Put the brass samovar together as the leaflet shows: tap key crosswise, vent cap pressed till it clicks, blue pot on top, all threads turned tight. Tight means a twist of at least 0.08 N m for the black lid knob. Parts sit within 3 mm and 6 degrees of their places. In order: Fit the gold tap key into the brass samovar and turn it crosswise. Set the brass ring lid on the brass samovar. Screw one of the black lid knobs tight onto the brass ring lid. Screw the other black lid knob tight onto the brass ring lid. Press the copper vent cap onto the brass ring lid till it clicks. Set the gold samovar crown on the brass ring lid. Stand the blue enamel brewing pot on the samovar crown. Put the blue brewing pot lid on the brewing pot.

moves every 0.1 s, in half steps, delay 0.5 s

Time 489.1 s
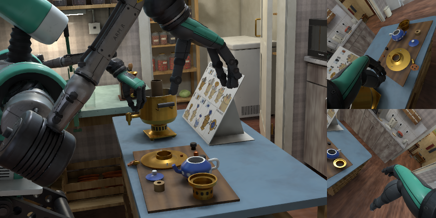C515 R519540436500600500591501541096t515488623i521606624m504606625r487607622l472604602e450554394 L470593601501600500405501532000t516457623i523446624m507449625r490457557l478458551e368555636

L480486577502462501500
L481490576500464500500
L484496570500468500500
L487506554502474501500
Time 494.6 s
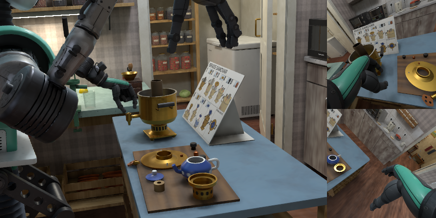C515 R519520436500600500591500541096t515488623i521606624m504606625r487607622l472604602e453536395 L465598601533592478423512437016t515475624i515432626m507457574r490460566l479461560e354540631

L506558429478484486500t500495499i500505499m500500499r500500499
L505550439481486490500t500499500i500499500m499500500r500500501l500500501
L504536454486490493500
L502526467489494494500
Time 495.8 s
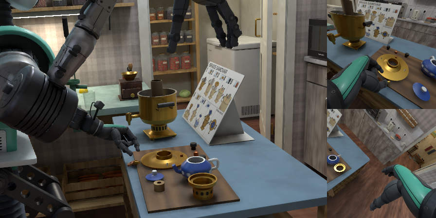C515 R519520436500600500591500541096t515488623i521606624m504606625r487607622l472604602e453536395 L469623567558572462444500417012t515473624i515434625m506457574r490460566l479461560e368571623

L500506500498510499500t500496499i500505499m500500499r500500499l500500499
L500512500498514499500t500499500i500501500m500500501
L501514498498518499500t500497500i500503500m500499500
L501516498498522499500t500501501i500498501m500499501
L501516498496522498500l500500501
L501516498497520496500i500498500
L503514499497518496500
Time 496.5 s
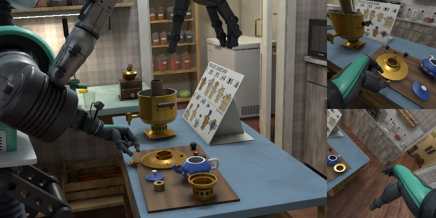C515 R519520436500600500591500541096t515488623i521606624m504606625r487607622l472604602e453536395 L469624567556571458441500420009t515471624i515437625m506457573r490460566l479461559e367569624

L501510498496514498500
L500506500498510499500
hold
hold
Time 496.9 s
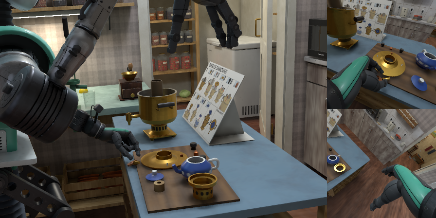C515 R519520436500600500591500541096t515488623i521606624m504606625r487607622l472604602e453536395 L469628566550570449429499429011t515472624i515435626m506456574r490460566l479461559e366567625

hold
hold
hold
L499502497t500497499i500502499
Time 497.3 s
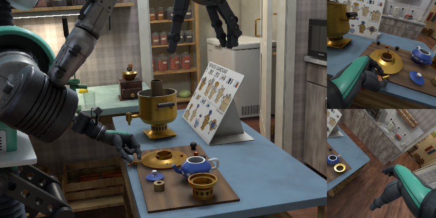C515 R519520436500600500591500541096t515488623i521606624m504606625r487607622l472604602e453536395 L470630566546568444423500436011t515472625i516435625m506456574r490460566l479461560e365566626

L500504496t500492498i500507498m500501498r500500499l500500499
L500502496t500498500i500501500m500501500r500500501
L501500498t500495499i500504499m500500499r500500499
Lt501491497i501509497m500500497r500500497l501500497
Lt500502501i500498501m500500501r500500501l500500501
Li499495502r500500502
Lt499508502i499492502r500500502l500500502
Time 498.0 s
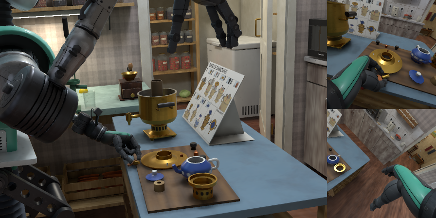C515 R519520436500600500591500541096t515488623i521606624m504606625r487607622l472604602e453536395 L470630565546568444423500436004t515467623i516439624m506456573r490460565l479461559e365567625

Lt500503501i500498501
L500502500t500501500
L500504500
L500506500
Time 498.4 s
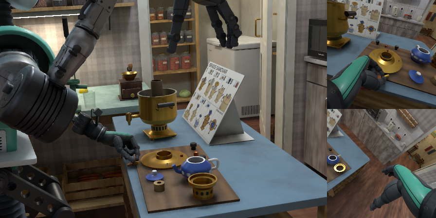C515 R519520436500600500591500541096t515488623i521606624m504606625r487607622l472604602e453536395 L470630565546568444423500436001t515465623i516441624m506457573r490460565l479461559e365567625

L500506500
L498504499
L498504499
L500506500e504498500
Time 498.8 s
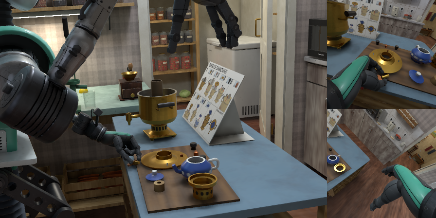C515 R519520436500600500591500541096t515488623i521606624m504606625r487607622l472604602e453536395 L470631565546568444423500436008t515470625i516437626m506457575r490460566l479461560e365567625

L500506500i499500499e506498501
L500504500
L500506500
hold
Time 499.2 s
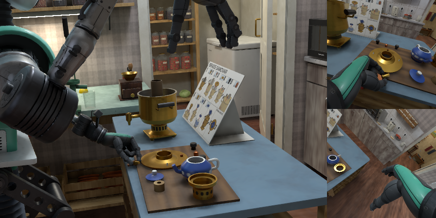C515 R519520436500600500591500541096t515488623i521606624m504606625r487607622l472604602e453536395 L470632565546568444423500436008t515469624i516437626m506457575r490460566l479461560e365568625

L500500500
Li500499501
hold
hold
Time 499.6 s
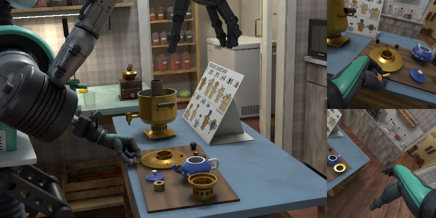C515 R519520436500600500591500541096t515488623i521606624m504606625r487607622l472604602e453536395 L470633565546568444423500436008t515470624i515437625m506457575r490460566l479461560e366568625

R500500500 L500500500
hold
L500500500t500498500i500501500
Lt500495500i500505500
L500498500
Lt500498499i500502499
Lt501492497i501508497m500500498r500500499l500500499
Lt501489496i502510496m500500497r500500497l501500497
Lt501491498i501508498m500500497
